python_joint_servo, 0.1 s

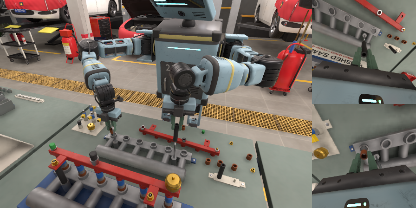R joints 105 48 -115 101 89 -68 53, 455 -276 936, 1 0 -100, 2 100 0, 21. L joints 104 18 -90 82 -86 91 -107, 501 62 1078, 0 -1 -100, -16 99 -1, 16. Torso joints 508. Base. Camera 983 140 1486, -80 -27 -54, -32 95 0
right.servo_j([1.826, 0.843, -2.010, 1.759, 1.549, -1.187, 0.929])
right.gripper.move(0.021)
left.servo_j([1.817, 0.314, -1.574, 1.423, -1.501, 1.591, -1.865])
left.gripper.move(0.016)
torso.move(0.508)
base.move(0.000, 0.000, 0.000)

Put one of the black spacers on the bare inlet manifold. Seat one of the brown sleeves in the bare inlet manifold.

right.servo_j([1.821, 0.845, -2.012, 1.765, 1.542, -1.182, 0.934])
right.gripper.move(0.000)
left.servo_j([1.817, 0.314, -1.579, 1.436, -1.505, 1.593, -1.853])
left.gripper.move(0.000)
